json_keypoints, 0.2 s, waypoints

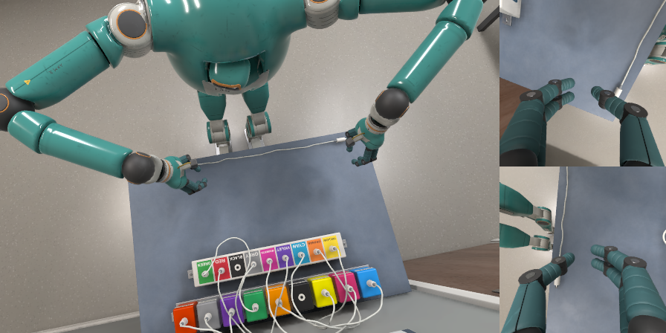R 383 -161 110, -6 45 -89, 99 11 -1, 24, tips 0 -21 145, 12 20 146, -12 20 146. L 404 313 110, 20 -11 -97, -95 -27 -16, 24, tips 0 21 145, 12 -20 147, -12 -20 146. Base. Camera 618 -48 992, -26 5 -97, 18 98 0
{"right": {"points": [390.0, -214.9, 216.4, 361.5, -163.2, 109.7, 404.9, -158.2, 109.5], "thumb": [0.0, -20.7, 145.4], "index": [11.5, 19.8, 146.3], "middle": [-11.5, 20.2, 146.4]}, "left": {"points": [380.2, 327.1, 226.6, 383.1, 307.4, 106.2, 424.9, 319.3, 113.3], "thumb": [0.0, 21.3, 145.3], "index": [11.5, -19.8, 146.9], "middle": [-11.5, -20.1, 146.4]}, "base": [0.0, 0.0, 0.000]}

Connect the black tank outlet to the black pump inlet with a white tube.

{"right": {"points": [376.6, -216.0, 210.3, 344.9, -184.3, 96.8, 389.3, -177.7, 95.1], "thumb": [0.0, -20.7, 145.5], "index": [11.5, 20.5, 146.6], "middle": [-11.5, 20.2, 146.7]}, "left": {"points": [366.6, 323.4, 214.9, 358.6, 310.5, 93.8, 402.1, 318.9, 98.2], "thumb": [0.0, 21.7, 145.6], "index": [11.5, -19.4, 146.8], "middle": [-11.5, -20.3, 146.4]}, "base": [-0.2, -0.1, 0.000]}
